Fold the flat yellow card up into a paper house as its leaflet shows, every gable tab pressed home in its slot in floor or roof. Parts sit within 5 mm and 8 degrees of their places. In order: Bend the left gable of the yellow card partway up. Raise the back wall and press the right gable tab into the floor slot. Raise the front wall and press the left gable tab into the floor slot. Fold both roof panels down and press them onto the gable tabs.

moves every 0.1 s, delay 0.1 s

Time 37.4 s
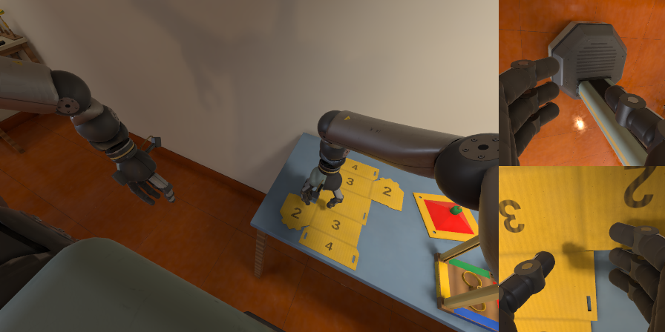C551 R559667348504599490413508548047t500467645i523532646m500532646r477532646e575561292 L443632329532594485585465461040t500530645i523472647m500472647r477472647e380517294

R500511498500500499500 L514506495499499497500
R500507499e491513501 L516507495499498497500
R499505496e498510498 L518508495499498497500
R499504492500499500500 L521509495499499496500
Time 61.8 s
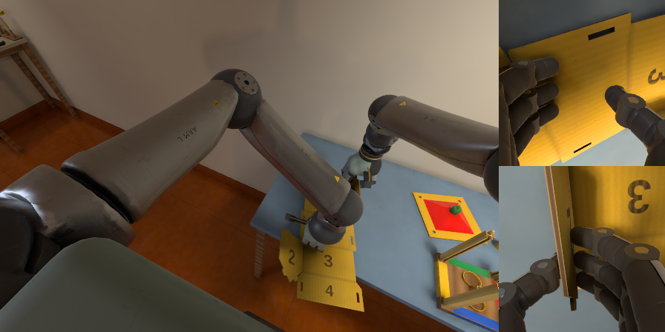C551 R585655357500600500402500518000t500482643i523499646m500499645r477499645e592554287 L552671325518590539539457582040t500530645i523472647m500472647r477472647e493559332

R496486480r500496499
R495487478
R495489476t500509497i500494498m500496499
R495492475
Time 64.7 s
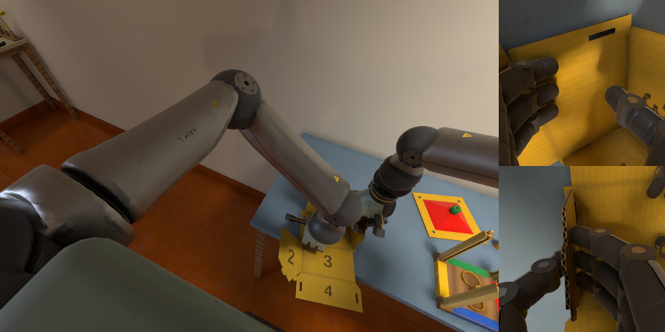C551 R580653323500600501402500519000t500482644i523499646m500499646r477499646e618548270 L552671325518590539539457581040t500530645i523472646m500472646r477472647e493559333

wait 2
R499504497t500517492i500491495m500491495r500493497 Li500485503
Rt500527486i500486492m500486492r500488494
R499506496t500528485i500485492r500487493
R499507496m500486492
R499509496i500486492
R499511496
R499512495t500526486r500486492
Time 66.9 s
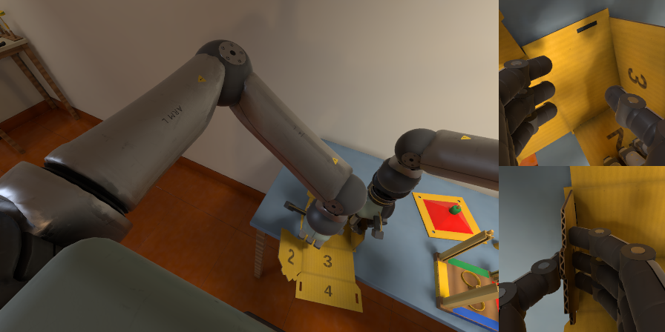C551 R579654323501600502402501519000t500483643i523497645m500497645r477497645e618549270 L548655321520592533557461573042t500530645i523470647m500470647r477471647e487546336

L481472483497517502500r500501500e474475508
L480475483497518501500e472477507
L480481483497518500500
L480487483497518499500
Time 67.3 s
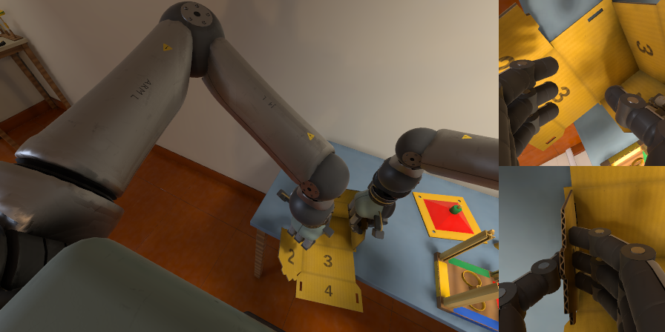C551 R580653323501600502402501519000t500483643i523497645m500497645r477497645e618549270 L540644313526594523575465557041t500530645i523472647m500471647r477472647e475536339

L480494485498518499500
L480499486499518498500
L480502486500517496500
L480503486501517495500
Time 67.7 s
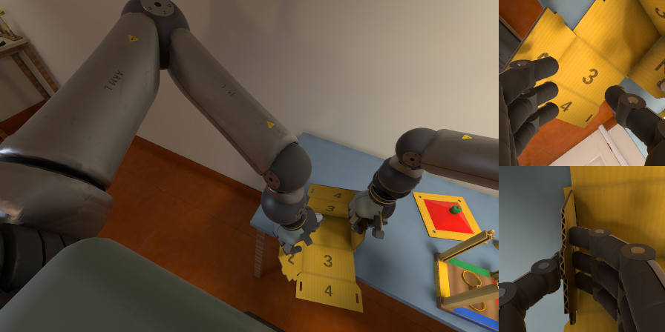C551 R580653323501600502402501519000t500483643i523497645m500497645r477497645e618549270 L531642307535593513586463536041t500530645i523472647m500471647r477472647e461537343

L480503488502517494500
L480505489502517494500
L480508490503517494500e452520501
L480512491504517495500
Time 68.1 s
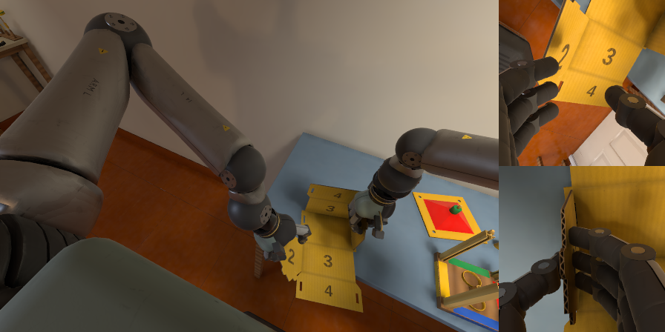C551 R580653323501600502402501519000t500483643i523497645m500497645r477497645e618549269 L523644301545589506588455512041t500530645i523472647m500471647r477472647e443545344

L480516492505517494500
L481520493506516494500e439545487
L484518495506513495500e448540484
L489514497504509496500e462527484
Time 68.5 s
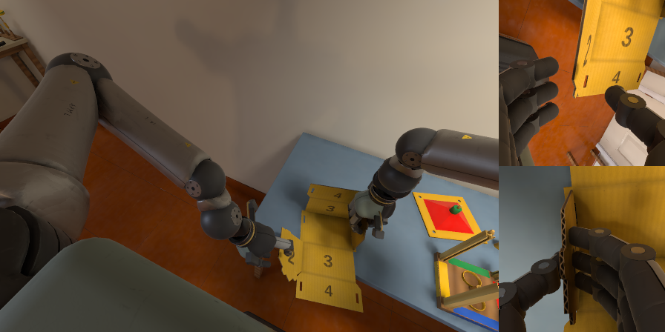C551 R580653323501600502402501519000t500483643i523497645m500497645r477497645e618549269 L516652298552585502585448489041t500530645i523472647m500471647r477472647e421560339

R500509497 L495508499503505498500e477515491
hold
L501500499
hold
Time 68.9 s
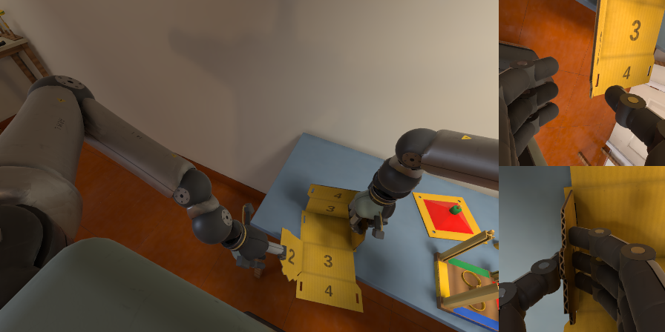C551 R580653323501600502402501519000t500483643i523497645m500497645r477497645e618549270 L514654298554584501583447484041t500530645i523472647m500471647r477472647e415564337

L501501499t500499500i500502500m500502500r500502500
L504504498501499500500t500495500i500505500m500506500r500505500
L509507497503498499500i500505500
L515513495505497499500t500495500i500505500m500506500r500505500
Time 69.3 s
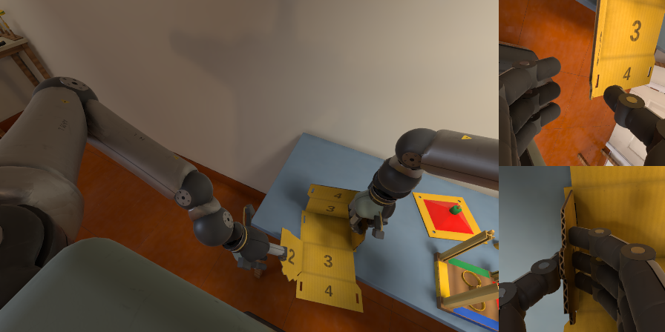C551 R580653323501600502402501519000t500483643i523497645m500497645r477497645e618549270 L516656297554584504583447484033t500527645i523475647m500476647r477476647e418567337

L519517494506496499500t500495500i500505500m500506500r500505500
L520518493507496498500t500495500i500505500m500506500r500505500
L519518494508495498500t500496500i500505500m500506500r500505500
L515514495506496499500t500496500i500505500m500506500r500505500
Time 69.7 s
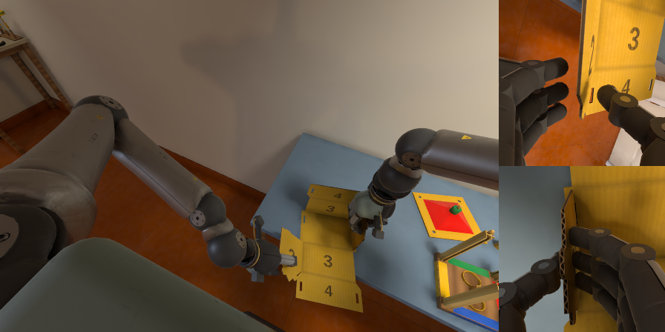C551 R580653323501600502402501519000t500483643i523497645m500497645r477497645e618549270 L523664295555582516583447483022t500522645i523481647m500482647r477481647e428579338

L510509496504498499500t500496500i500505500m500506500r500505500
L505504498t500496500i500505500m500506500r500505500
L501501499501499500500t500496500i500505500m500506500r500505500
Lt500496500i500505500m500506499r500505500
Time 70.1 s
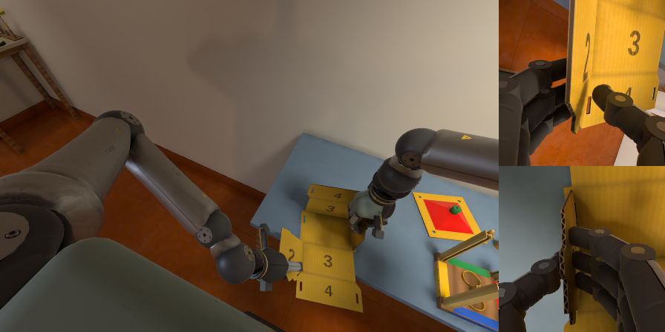C551 R580653323501600502402501519000t500483643i523497645m500497645r477497645e618549270 L526666295555581520583447483011t500517645i523487647m500489647r477487647e432584337

Lt500496500i500505500m500506499r500505500
Lt500496500i500505500m500505500r500505500
L501500498500500501500t500496500i500505500r500505500e507496504
L503499495500501504500t500496500i500505500r500505500e523495506
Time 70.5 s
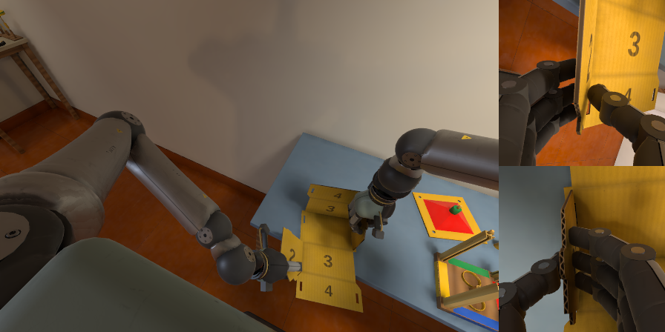C551 R580653323501600502402501519000t500483643i523497645m500497645r477497645e618549270 L526666294555581520583447483002t500513645i523492647m500494647r477492647e433583338

L505497497501501507500t500495500m500501500e538494507
L506496498501500508500t500497499i500502499m500504498r500501499e547495505
L506496499502500510500t500493496i500504497m500506497r500503498e557497503
L508496499502500512500t500490494i500506496m500508496r500505497e569493498
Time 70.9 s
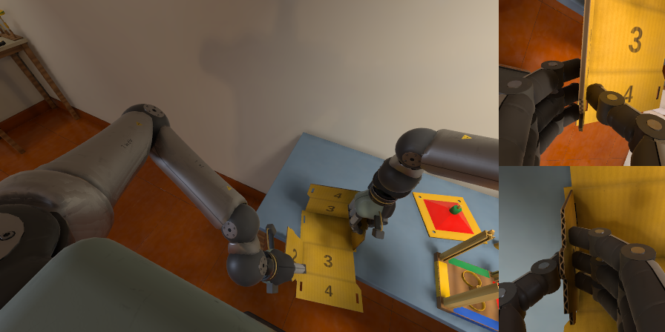C551 R580653323501600502402501519000t500483643i523497645m500497645r477497645e618549270 L528665293546586521588457482000t500512645i523494647m500495647r477495646e451581340

L511494499503499514500t500490495i500506497e580485493
L512493498504499517500t500490496m500508497e582475488
L513493498505500518500e575468482
L514492500505500518500e562464482
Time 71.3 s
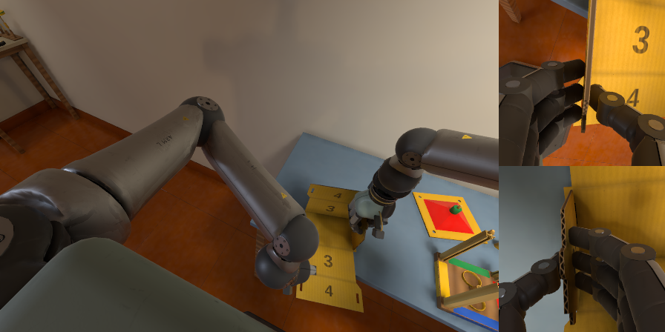C551 R580653323501600502402501519000t500483643i523497645m500497645r477497645e618549270 L533662293526593525596479480000t500511644i523494646m500495647r477495646e483572336

L513490502504499516500e547465483
L512487506503499513500e533466486
L510485511502500509500e519467490
L508485515501500505500e508466497
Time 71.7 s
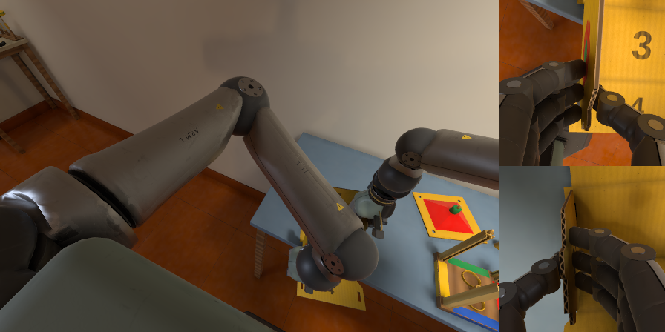C551 R580654323501600502402501519000t500483643i523497645m500497645r477497645e618549270 L537657296508595529598498480000t500512645i523495646m500495647r477495646e498558330

L506486518501500502500e500468500
L505487521t500489495i500503499e494469503
L505488523e493470502
L505491524e492473502
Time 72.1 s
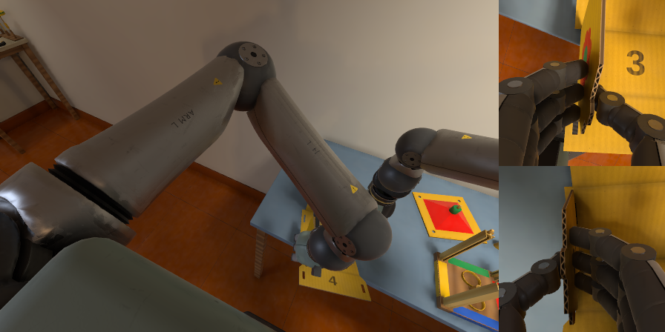C551 R580653323501600502402501520000t500483643i523498645m500497645r477497645e618549270 L539652304506595530598500480000t500511644i523496646m500495647r477494646e497544330

L506493525e490479503
L506496525e489490505
L506499525r500508497e489497506
L506502524
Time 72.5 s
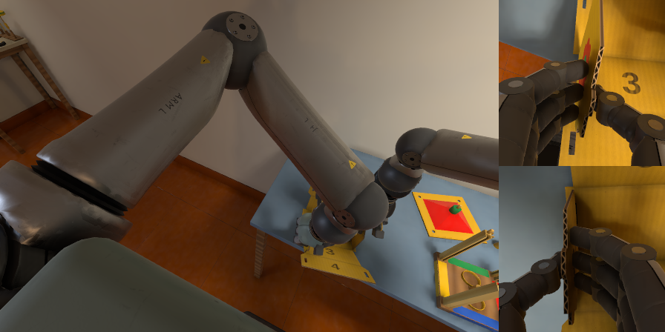C551 R580654323501600502402501520000t500483643i523498645m500497645r477497644e618549270 L541649314506595530598500480000t500511644i523496646m500495647r477492646e493538332

L505504523
L505505521
L504506517
L504508515i500501500m500509496r500510497
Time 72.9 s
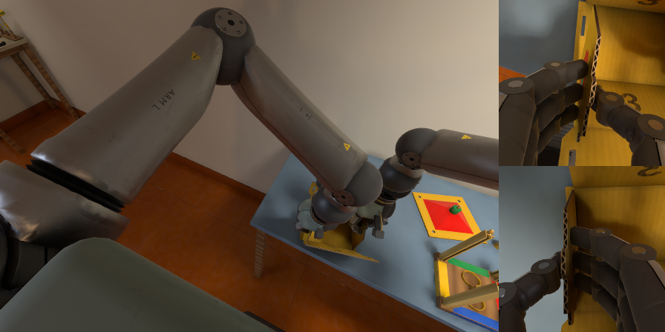C551 R580653323501600502402501520000t500483643i523498645m500497645r477497644e618549270 L543649322506595530598500480000t500511644i523496646m500495647r477492646e490538334

L503508512e496511504
L502507509e496512504
L501507505
L501506502
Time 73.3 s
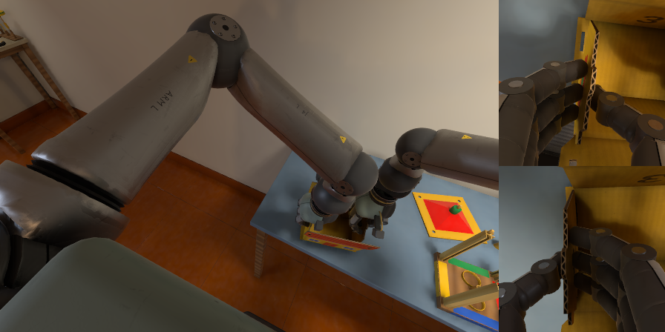C551 R580653323501600502402501520000t500483643i523498645m500497645r477497644e618549270 L544650326506595530598500480000t500511644i523496646m500495647r477493647e488540335

hold
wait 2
L500505500
L500505501499501500500
L499505502499502500500
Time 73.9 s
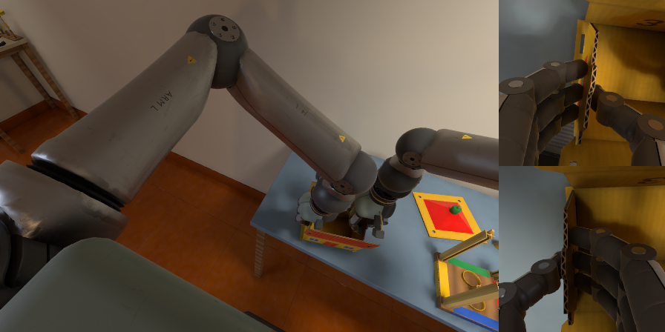C551 R580653323501600502402501520000t500483643i523498645m500497645r477497644e618549270 L544651327506595530598500479000t500511644i523496646m500495647r477493647e487541335

L499505502500502500500
L499505502500502500500
L499505501500502500500t500491496i500503498r500508497
L499505500
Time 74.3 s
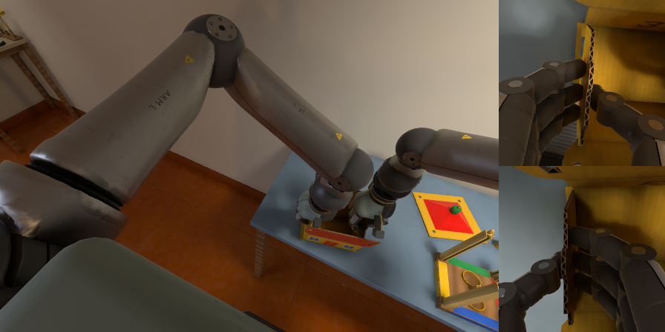C551 R580653323501600502402501520000t500483643i523498645m500497645r477497644e618549270 L544651328507595529597500477000t500511644i523495647m500495647r477494647e487541336

hold
hold
L500505500
L500505502
L500506503
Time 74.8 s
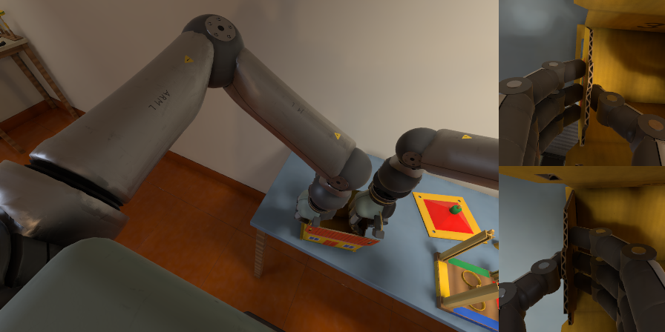C551 R580653323501600502402501520000t500483643i523498645m500497645r477497644e618549270 L544652329507595530597500476000t500511644i523495646m500495647r477495646e486541336

L500506503
L500506503
L500506503
L500506502
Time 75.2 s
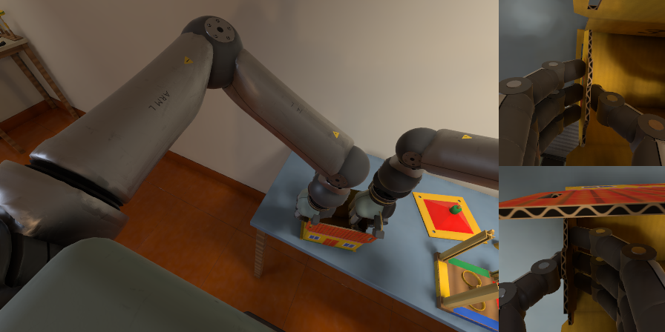C551 R580653323501600502402501520000t500483643i523498645m500497645r477497644e618549270 L544652330507595530597500476000t500511644i523495646m500495647r477495646e486541336

L500506502
L500507502
L500508502
L500508501
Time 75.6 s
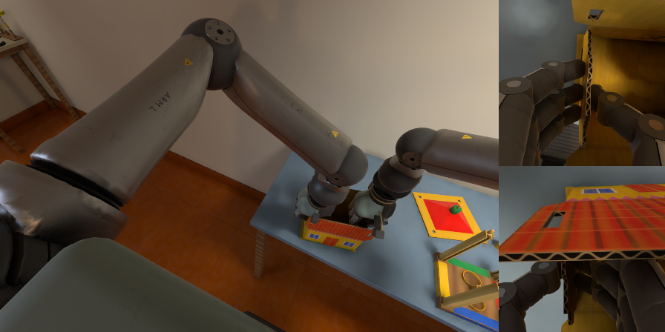C551 R580653323501600502402501520000t500483643i523498645m500497645r477497644e618549270 L544654332507595530597500476000t500511644i523494646m500495647r477495646e486542336

L500507500
L500507499
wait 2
Lt500488495i500506498m500511496r500507497
L500507499t500479489i500511495m500515492r500512494
L500508499t500474485i500514493m500519490r500515492
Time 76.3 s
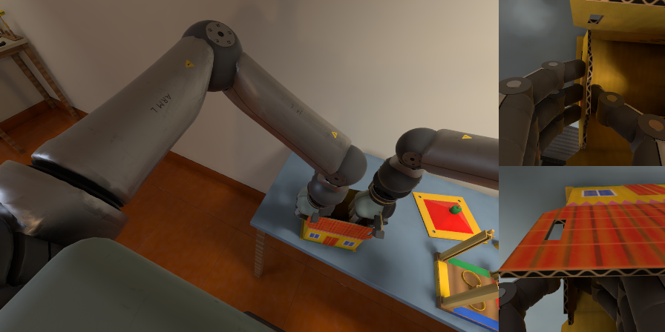C551 R580653323501600502402501520000t500483643i523498645m500497645r477497644e618549270 L544654333507595530597500476000t500510644i523495646m500496646r477495646e486543337

L500510499r500515492
L500511499t500474485
L500513499t500474484i500515493m500517492
L500514500
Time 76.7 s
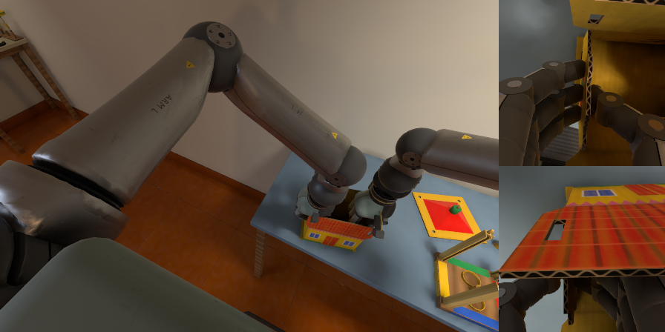C551 R580653324501600502402501520000t500483643i523498645m500497645r477497644e618549270 L545655333507595530597500476000t500510643i523495646m500496646r477496645e486543337

L500515500
hold
hold
R499506497t500514495i500493497m500493497r500494497 L500511499t500486494i500508497m500509497r500508497
R499503497t500500501i500499500m500499500r500499500 L501506499t500500501i500501500m500501500r500501500
